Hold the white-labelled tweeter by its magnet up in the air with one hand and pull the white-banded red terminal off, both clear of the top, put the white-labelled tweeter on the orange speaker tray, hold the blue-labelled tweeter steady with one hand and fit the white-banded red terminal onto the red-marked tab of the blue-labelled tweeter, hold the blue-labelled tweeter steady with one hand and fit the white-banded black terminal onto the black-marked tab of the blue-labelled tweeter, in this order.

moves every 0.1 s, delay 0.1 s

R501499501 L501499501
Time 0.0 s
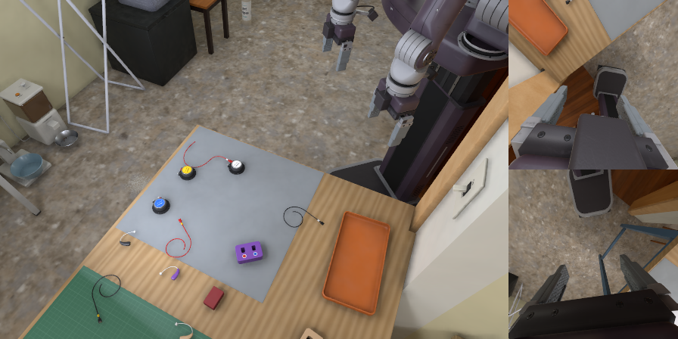C552 R563663484500600501529500404094e584542503 L583660405499600500471500596094e610541423

B502498503
B508495511
B516490522
B524484533
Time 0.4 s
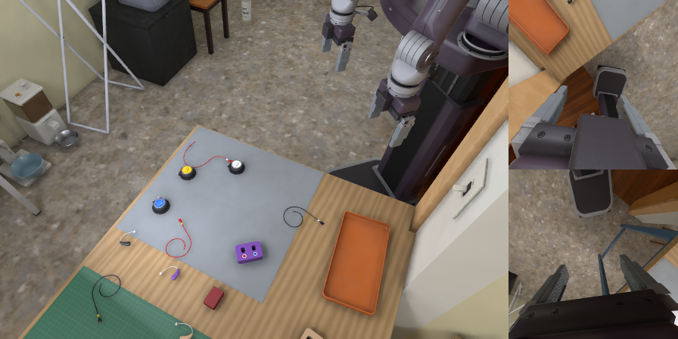C552 R561663482500600501532501405094e580542501 L584660404499600500468500595094e609541422

B532480543
B539476552
B544473560
B549470567
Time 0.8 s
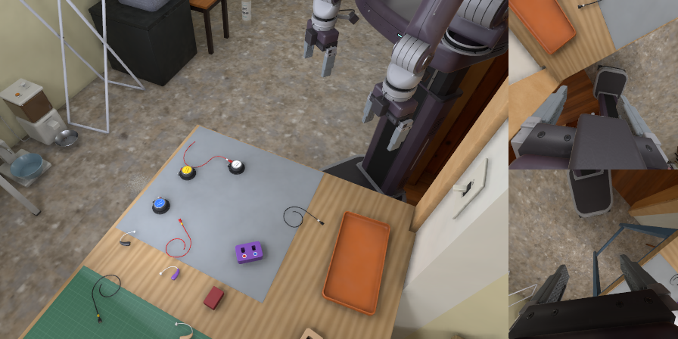C552 R545663473500600501547500412094e561542495 L579660399499600500453500588094e602541421

B553468571
B555467575
B557467577
B557467576
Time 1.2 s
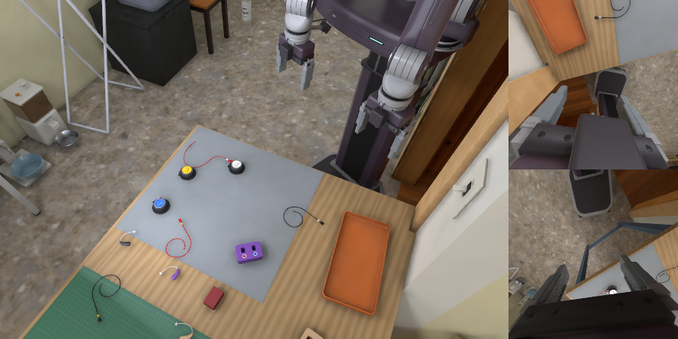C552 R525663455500600501566500424094e537542480 L576660391500600500434500575094e593541418

B556467575
B553468572
B550470567
B545473560
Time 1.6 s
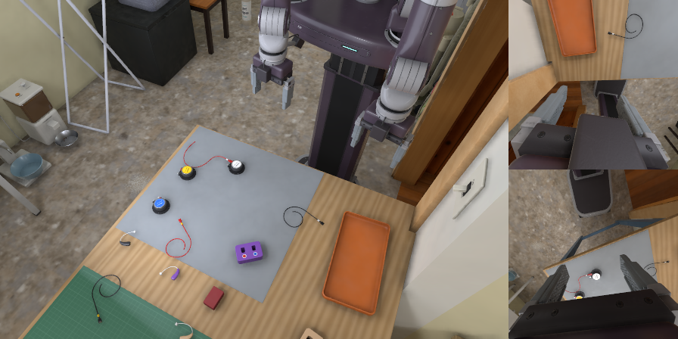C552 R510663434500600501581500441094e516542461 L574660383500600500419500559094e585541413

B539476553
B532480544
B524484534
B517489523
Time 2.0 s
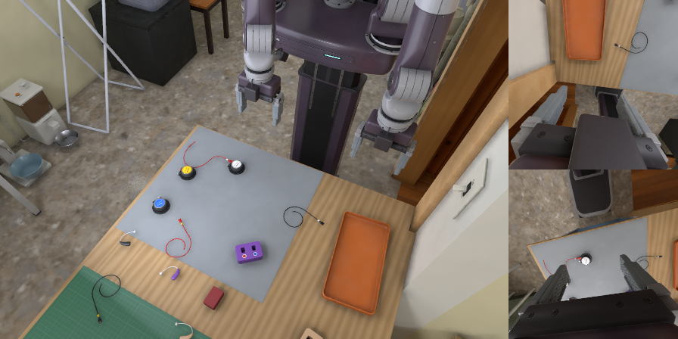C552 R504663419500600501588500453094e506542447 L574660377500600500412500547094e581540409

B509494512
hold
hold
hold
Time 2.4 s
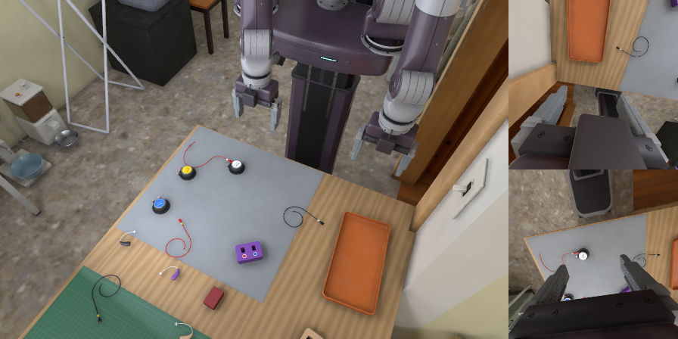C552 R503663417500600501589500455094e504542445 L574660377500600499411500545094e580540408

hold
hold
hold
hold
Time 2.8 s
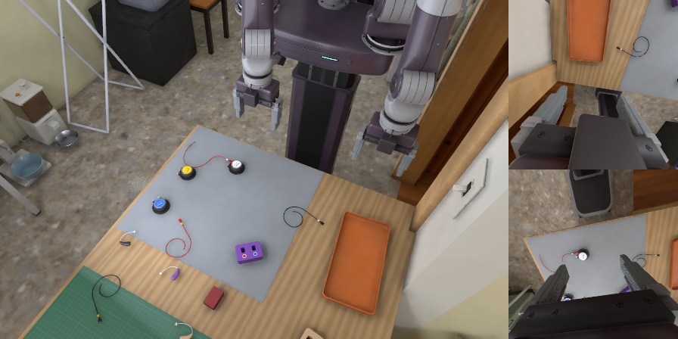C552 R503663417500600501589500455094e504542445 L574660376500600500411500545094e580541408

hold
hold
hold
R499502501 L499501501
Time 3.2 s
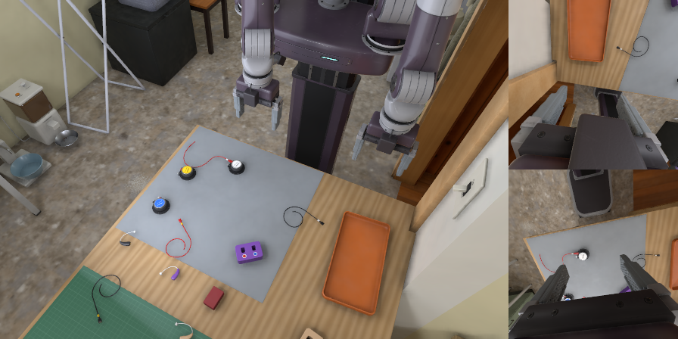C552 R503663417500600501589500455094e504542445 L574660377500600500411500545094e580541408

R499508501e500509500 L499508501e500509500
R500516501e500517501 L500516501e500518500
R500522501e500522499 L500522501e500522499
R500524501e500523497 L500524501e499523497
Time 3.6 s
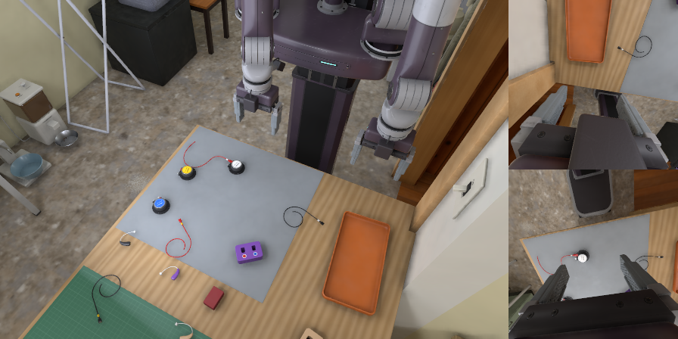C552 R503670417500600501589500455094e504549444 L574667377500600500411500545094e580547408

R500523501e500523498 L500522501e499522498
R500517501e500519502 L500517501e500519502
R500509502e500512505 L500509502e501513505
hold
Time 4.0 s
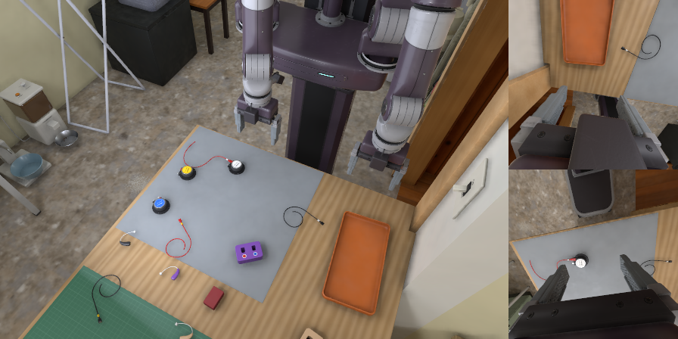C552 R503678417500600501589500455094e504557445 L574675376500600500411500545094e580555408

hold
hold
hold
hold
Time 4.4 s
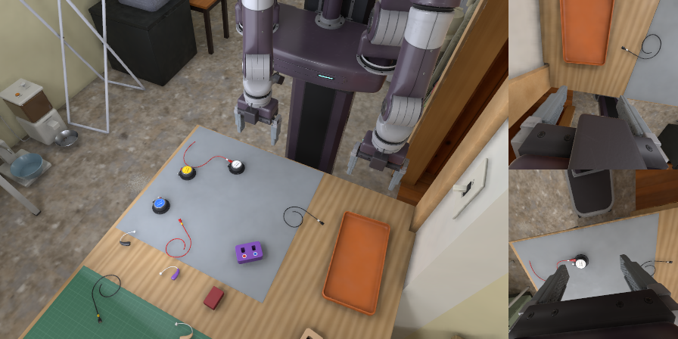C552 R503678417500600501589500455094e504557445 L574675377500600500411500545094e580556408

R494500503500507500494
R487499506500517500479
R477499508500529500500
R469500511500539500483
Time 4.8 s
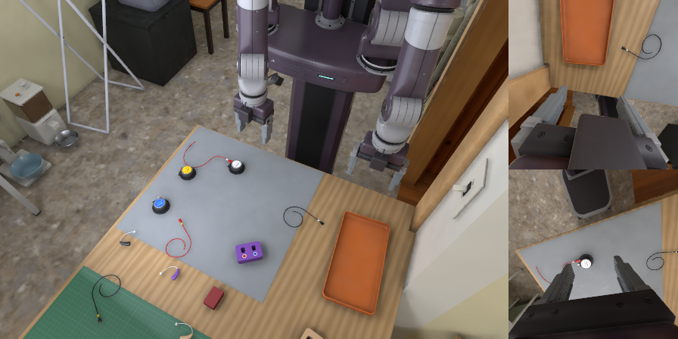C552 R498678419500600501574500433073e500557446 L574675377500600500411500545094e580556408

R464500512499545500500
R462499513500548500483
R462499514500549500500
R462500514500548501485
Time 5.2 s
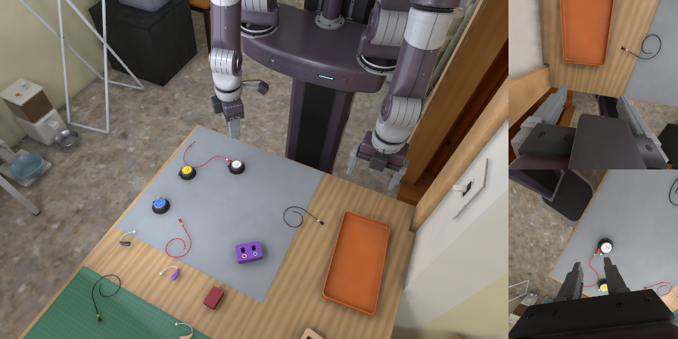C552 R482678424501600500512500401039e489556449 L574675377500600500411500545094e580556408

R464500513500546501500
R467499512500543501494 L500500501
R474499509500533501500
R483500506501521501500
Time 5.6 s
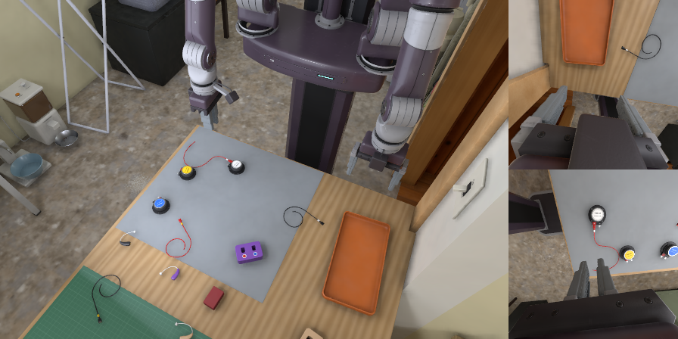C552 R468678429501600499452500413018e480556452 L574675377500600500411500545094e580556408

R492500504501511501500
hold
hold
hold
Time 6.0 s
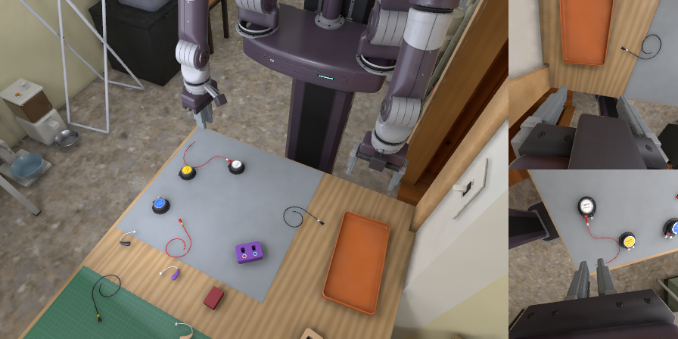C552 R466678430500600500443500418018e479557452 L574675377500600500411500545094e580556408

hold
R500499501
R500498501 L500499501
hold
hold
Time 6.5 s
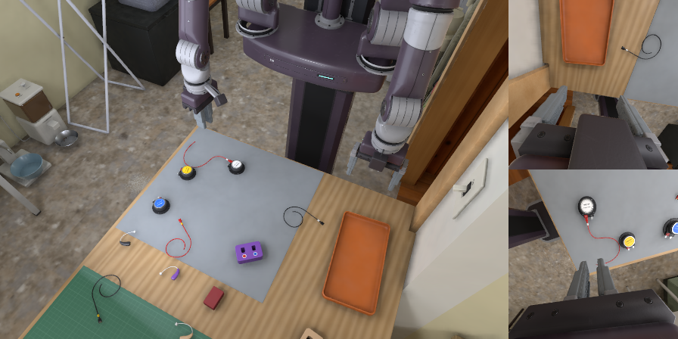C552 R466678430500600500443500418018e479556453 L574675377500600500411500545094e580556408

hold
L499500500
L492503498498502501500
L479510495494504501500
L464516491490506503500
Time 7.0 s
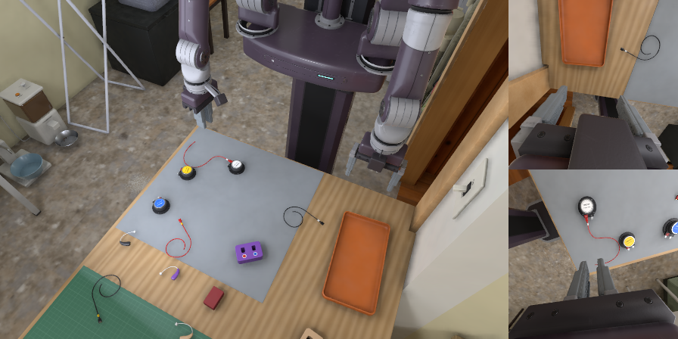C552 R466678430500600500443500418018e479556453 L571677376499600497412501547094e577557407

Re500500501 L449521491487509505500e468515490
L436524495485511507500e459520491
R500500502 L425525503483513510500e451525498
L417524514481514512500e444529507
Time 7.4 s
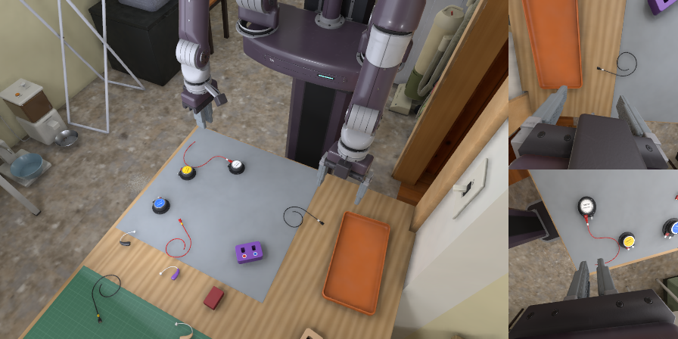C552 R466678429500600500443500418018e479556453 L548687372490597479419504559094e560566404

Re499500500 L415521526482515516500e440532513
L419517538483516518500e443534521
R501499501e500501501 L428512547485517519500e446535529
L439507553488516519500e453534533
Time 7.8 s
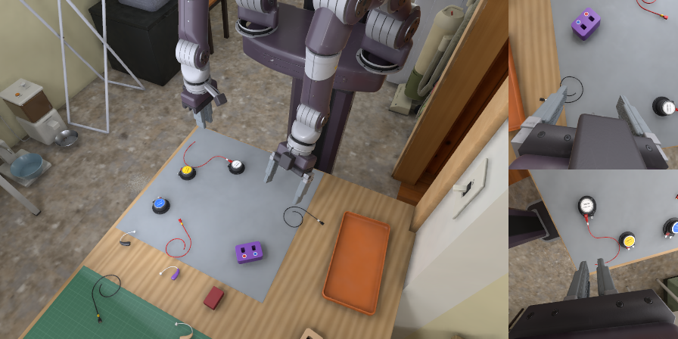C552 R465678430500600500443500418018e480556453 L511696385463584460433506574094e534580414

L452503553491515518500e463531535
L465501550493514516500e471529532
L476500542496511513500e480523527
L485499529498508510500e488517519
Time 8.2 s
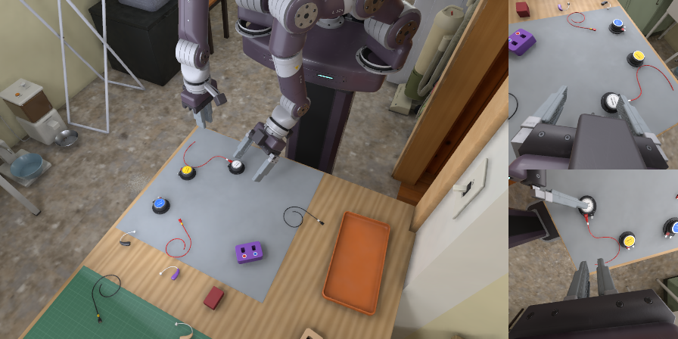C552 R465678430500600500443500418018e480556453 L492698408437567461449502586094e521592429

L493498515499505506500e494510508
hold
L501499501
hold
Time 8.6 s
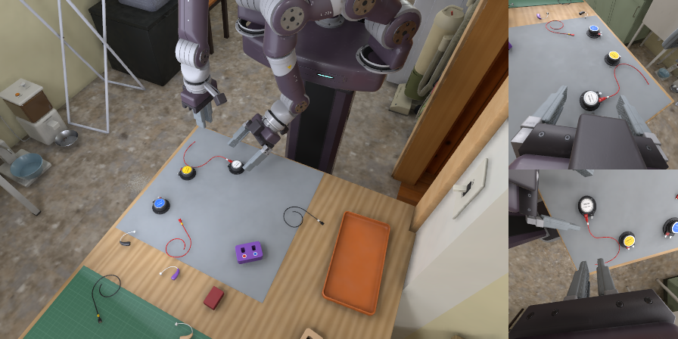C552 R465678430500600500443500418018e479556453 L489698413430562464454500589094e519594431

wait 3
L502499501
hold
hold
L501499501500500500466
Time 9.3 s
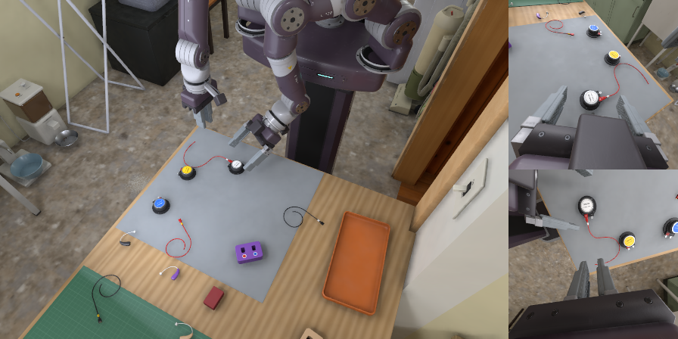C552 R465678430500600500443500418018e480556453 L489698413430562464454500589094e519594431

hold
hold
hold
hold
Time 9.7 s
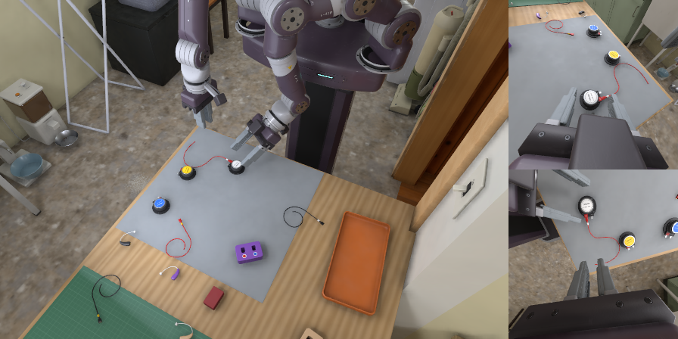C552 R465678430500600500443500418018e480556453 L489698413430562464454500589060e519594431

hold
L497503498500500500496
L494508495500500500494
L494512495
L495512496
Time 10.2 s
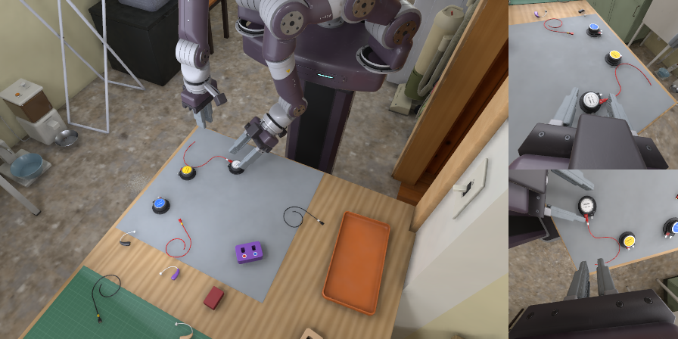C552 R465678430500600500443500418018e480556453 L486701412430562464454500589054e518597430

L497510498
L499508500
hold
L502500500
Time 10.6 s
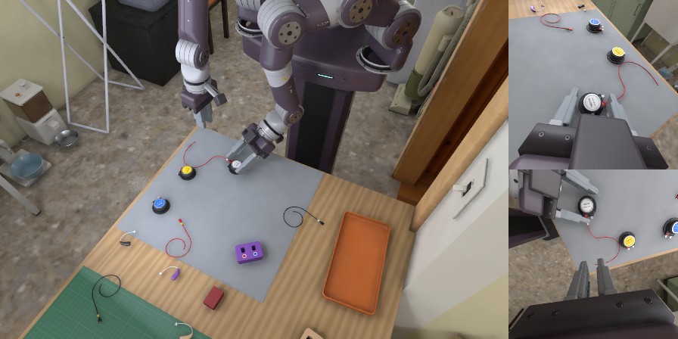C552 R465678430500600500443500418018e480556453 L485705411430562464454500589054e518601429

hold
hold
L501499501500500500460
L501499501499500500460
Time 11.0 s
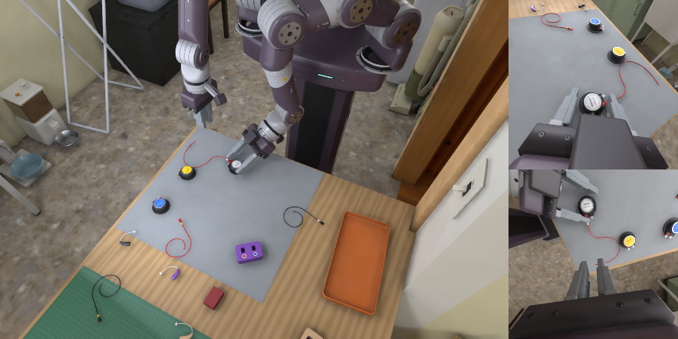C552 R465678430500600500443500418018e480556453 L485705411430562464454500589042e518601429

L501499501499500501460
L501499500500500501490
R502499500 L501499500500500500490
R506500496 L501496500500500500490
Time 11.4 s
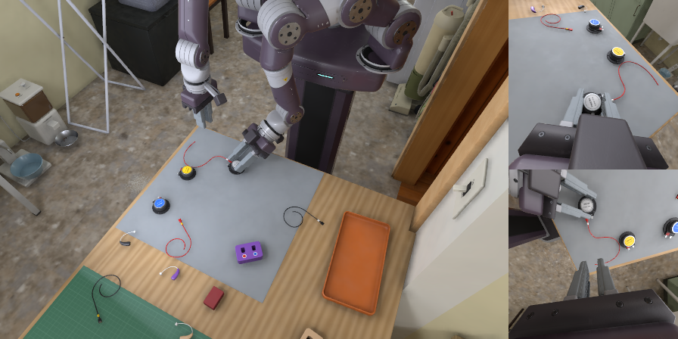C552 R466678430500600500443500418018e480556453 L485705411430562464454500589035e518601429

R510502492 L501490501
R514505490500499500500 L501481500
R517507488 L501472500
R515509490 L502466501
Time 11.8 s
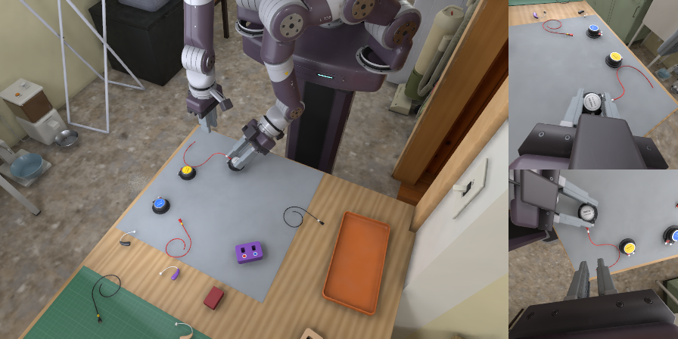C552 R471680425500600501444501417018e483559449 L485697411430562464454500589035e520593430

R513510493499500500500 L501464501500500500500
R509508495 L500470500
R506505497 L500479500
R503502499 L500489500
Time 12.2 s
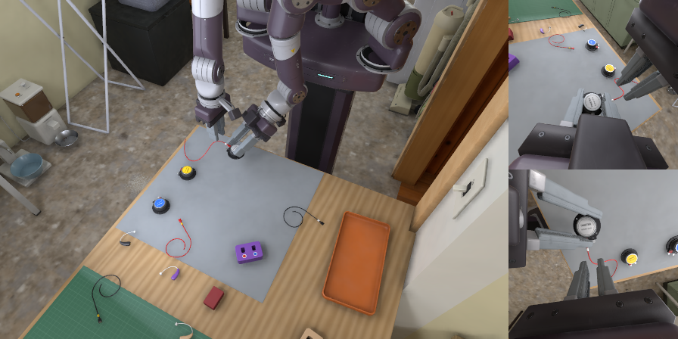C552 R475684422500600500444500417018e484562445 L486685411430562464454500589035e524580431

hold
hold
L501499501
hold
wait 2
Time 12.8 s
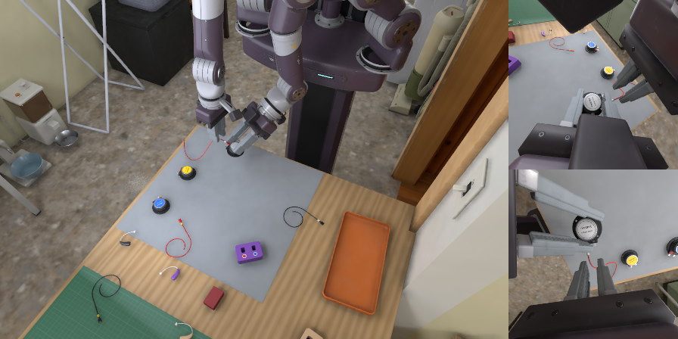C552 R475685422500600500444500417018e484562445 L485684411430562464454500589035e524579432

hold
hold
R502499500
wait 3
R504502500
R507504500
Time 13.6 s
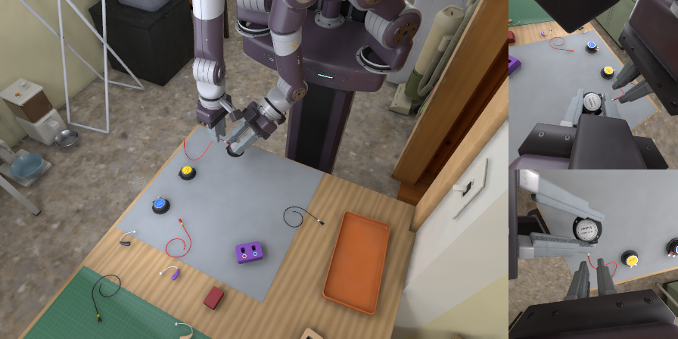C552 R475685422500600500444500417018e485562444 L485684411430562464454500589035e524579432

R509506500500501500500
R509507500
R507507500
R504505499
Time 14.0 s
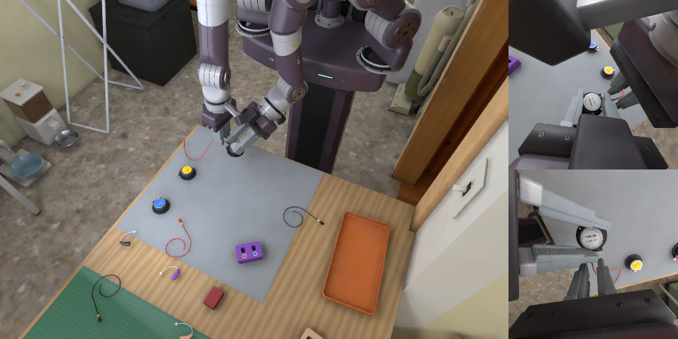C552 R478688422500600500443500418018e486565442 L486684411430562464454500589035e524579432

hold
hold
hold
R501499501500500500482
hold
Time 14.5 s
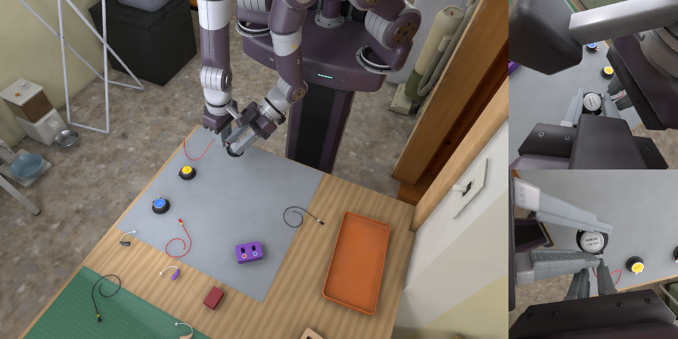C552 R479689421500600500443500418018e486565442 L485684411430562464454500589035e524579432

hold
hold
R500499501
R499499502500500501500
R498499503501500502500
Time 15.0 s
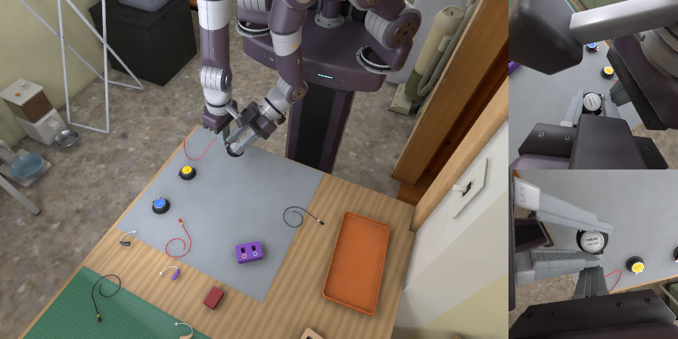C552 R478689422500600500443500418003e486565442 L485684411430562464454500589035e524579432

R496499504502500502500
R495499505502500502500
R494499507502500503500
R494499507
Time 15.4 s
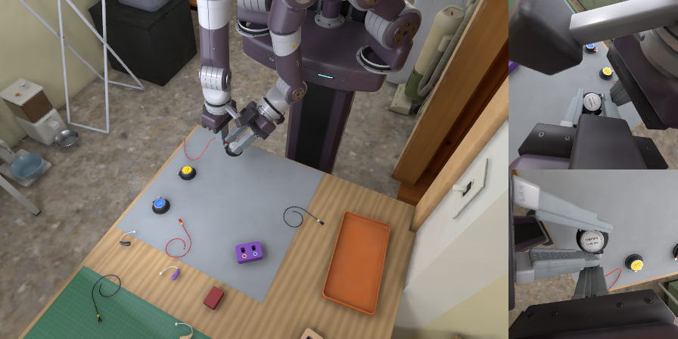C552 R477689422498600501443500418003e486565442 L485684411429561464454499589035e524579432

R496499504501500502500
R498499502
hold
hold
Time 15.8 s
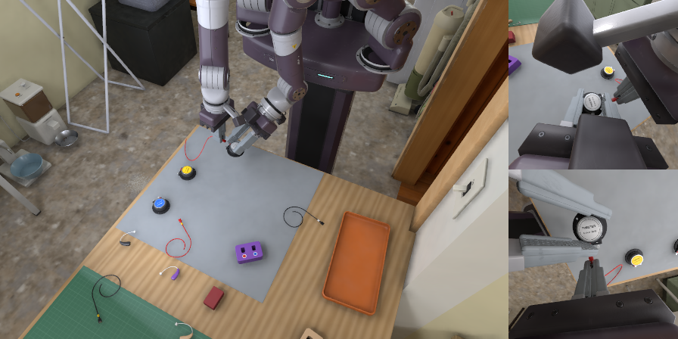C552 R475689424496600503443500418003e485565442 L486684411430562464454500589035e524579432

hold
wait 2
R498498503 L503499499500499500500
R494498504500501500500 L506499496500498500500
R485497503500505500500 L514500488500496500500
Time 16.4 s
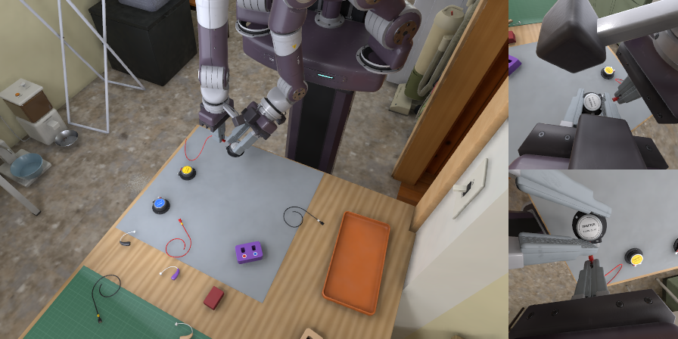C552 R474688425496600503443500418003e484565443 L486684410431562463453500588035e525579431

R476497501499511499500 L523502478500493500500
R468498496499518498500 L533503468500490500500
R464499492498521498500 L540504461500487500500
R471498492498518499500 L544505458500486500500
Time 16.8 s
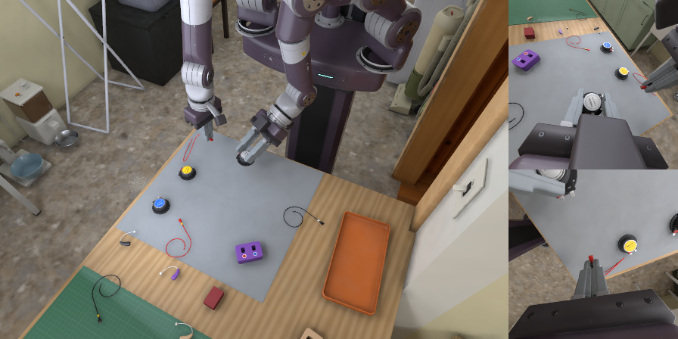C552 R462688424499600502427501431003e474566445 L498685399436562455443500582035e530581419

R481498495498513500500 L545505459499486500500
R491499498499507500500 L545505459499486500500
L545504459499486500500
L545504458499486500500
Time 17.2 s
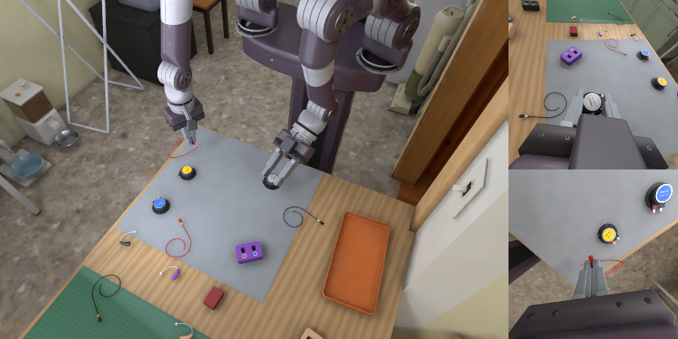C552 R454688422501600500417501444003e471567446 L517688380446562443427500568035e542584403

L545505458500486500500
L545505458500485500500
Re500501500 L545504459499485500500e533505474
L545504459499486499500
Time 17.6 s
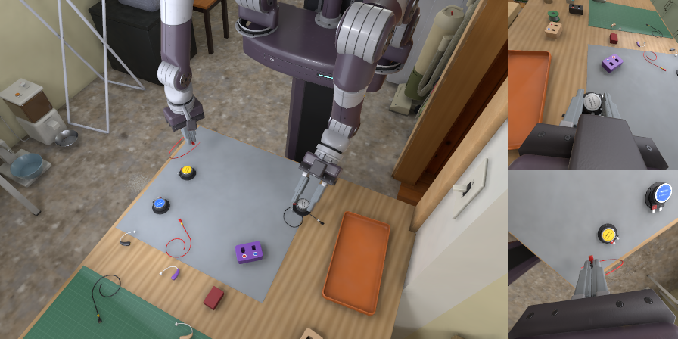C552 R454688422501600500417500444003e471567446 L536690361459562433414499551035e558587390

L545505459500486499500
L544505460500486500500
L541505463499487500500
L533509471500490499500
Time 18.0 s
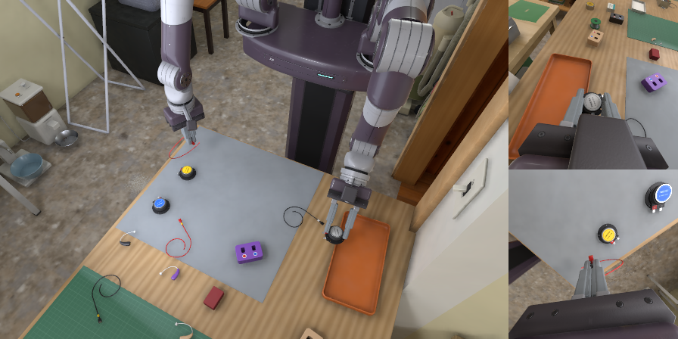C552 R455688422501600500417500444003e471567446 L556693342474562426406499533035e573589384

L523513479500492499500
R500499501 L512516489
L504517497500498500500
L501514501
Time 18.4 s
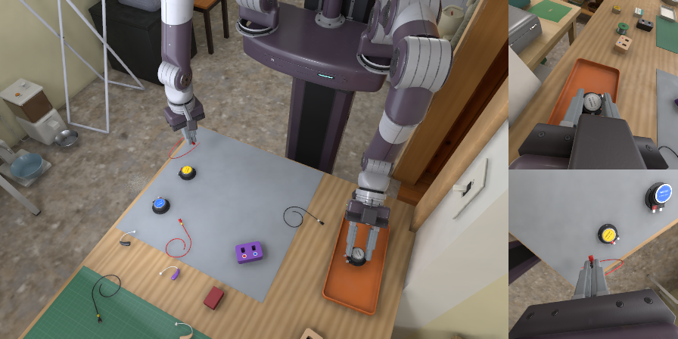C552 R455688422500600500417500444003e471567446 L565700334481562424403500524035e576596381

L500509502
L499505501
L499503501
L500500501
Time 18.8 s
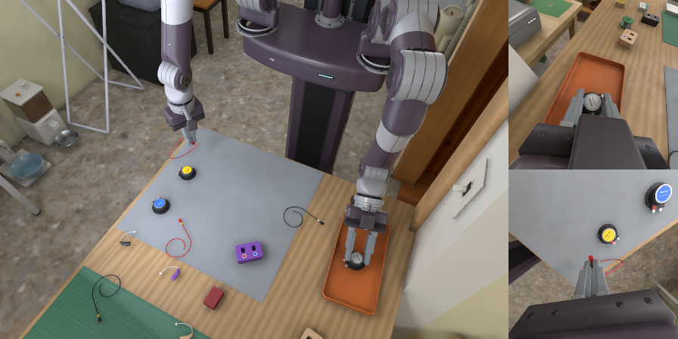C552 R455688422500600500417500444003e471567446 L565704334482562424403500523035e576599380

hold
hold
L500501501
L500502501
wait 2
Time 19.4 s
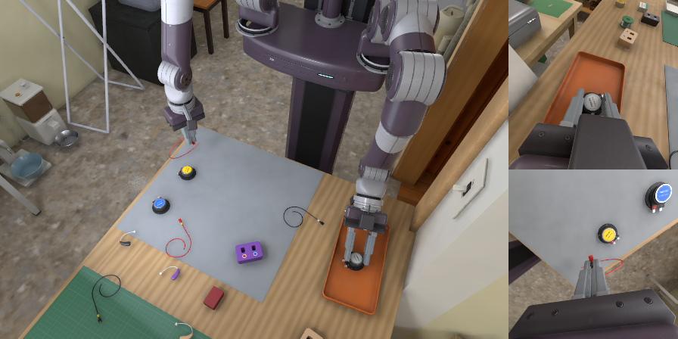C552 R455688422501600500417500444003e471567446 L565704334482561423403500523035e576600380

L500500501
L500499501500500500521
hold
hold
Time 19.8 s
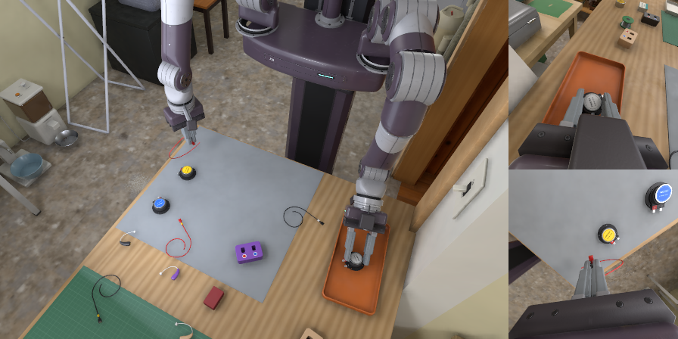C552 R455688422501600500417500444003e471567446 L564704334482562423403500523052e576600380

hold
L501498501
R498500500 L501494501
R493502498 L499490501
R481505495 L493486503500502500500
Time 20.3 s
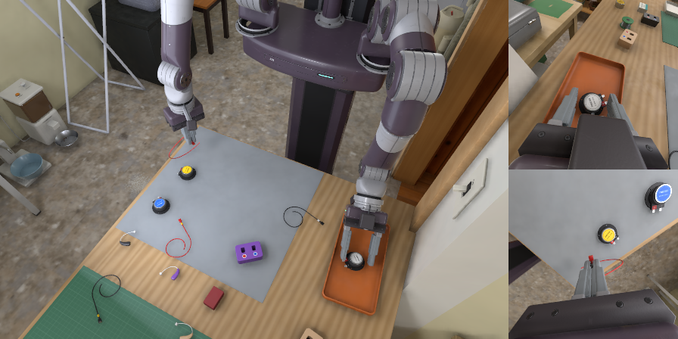C552 R454688421501600500417501444003e470568446 L565703334482561423403500523056e576598380

R468509491 L484483506500505500500
R456514486 L469486510500509500500
R448516483 L455491514500512500500
R447516483 L446495517500514500500
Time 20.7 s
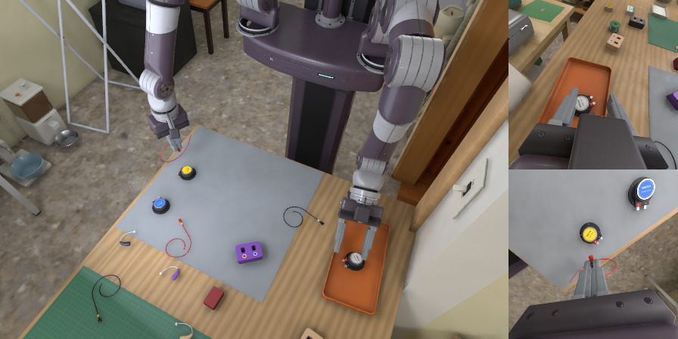C552 R438693416502600501417502444003e460579444 L555697337474562426406500533056e569592384

R451515485 L442498520500516500500
R463511489 L440498521500517500500
R476506493 L441498520500517501500
R489502497 L442498520500517501500
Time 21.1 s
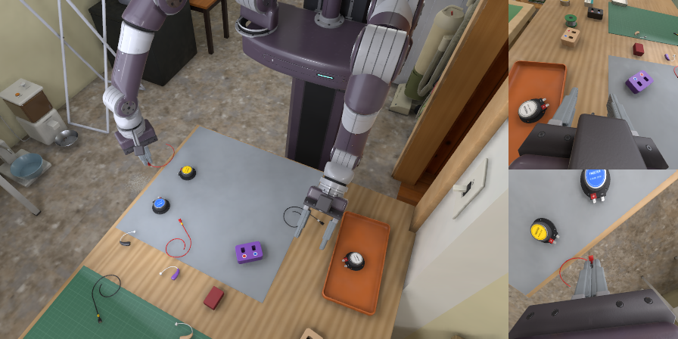C552 R419699410502600500417501444003e452591443 L528696346458562434416501554056e554591390

L442498521500517500500
L441498521500517500500
L441498520500517501500
L441498521500517501500
